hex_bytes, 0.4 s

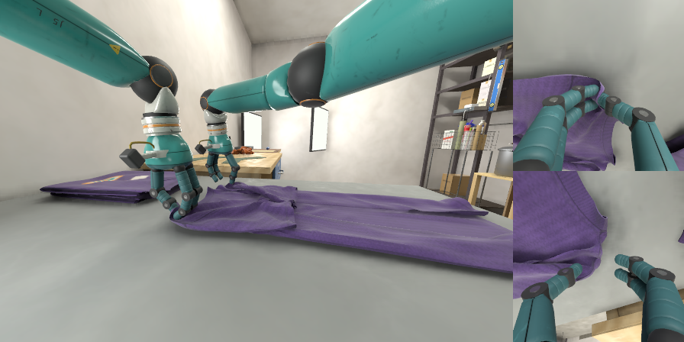R -106 123 559, 7 98 20, -83 -5 56, 46, tips 0 -32 145, 12 31 146, -12 31 146. L -155 136 320, 7 100 5, -96 5 27, 0, tips 0 5 142, 12 -7 144, -12 -7 144. Base. Head -28 10. Camera 167, 0 17 98, 100 0 0

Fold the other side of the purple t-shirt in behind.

8317F48F180E7F3808A2080080F8008007F37F98007F2800800800800800800800FFF800800800800800800800800800800800800800800
